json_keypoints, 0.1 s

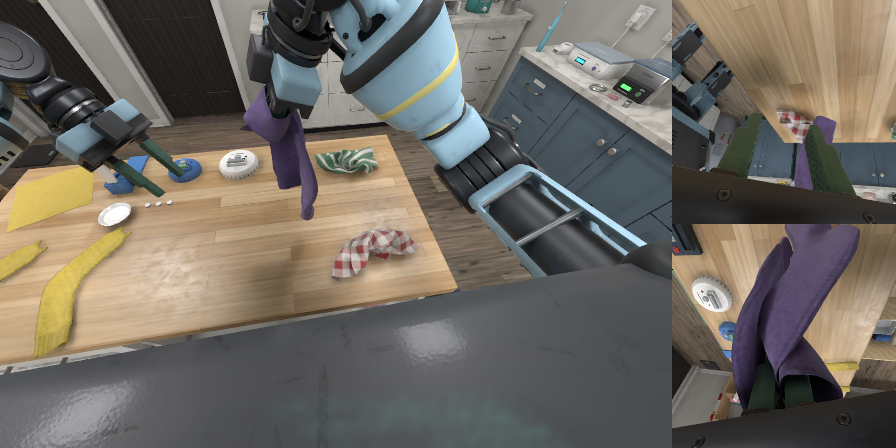R 490 31 1169, 21 43 -88, -96 -9 -27, 4. L 495 233 1080, -27 -50 -82, 87 -49 1, 42. Base. Head -10 55. Camera 140 -12 1381, 57 -10 -82, -17 -99 0
{"right": {"points": [464.5, -20.1, 1274.9, 501.1, 32.5, 1172.8, 478.0, 30.3, 1166.2]}, "left": {"points": [527.6, 293.8, 1178.6, 521.8, 218.4, 1080.5, 468.0, 248.3, 1080.0]}, "base": [0.0, 0.0, 0.000], "head": [-0.172, 0.958]}

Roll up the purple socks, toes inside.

{"right": {"points": [469.7, -13.4, 1280.4, 498.7, 30.4, 1171.9, 476.0, 25.5, 1166.5]}, "left": {"points": [527.6, 294.0, 1178.1, 521.7, 218.6, 1080.0, 468.0, 248.5, 1079.5]}, "base": [0.0, -0.1, 0.000]}
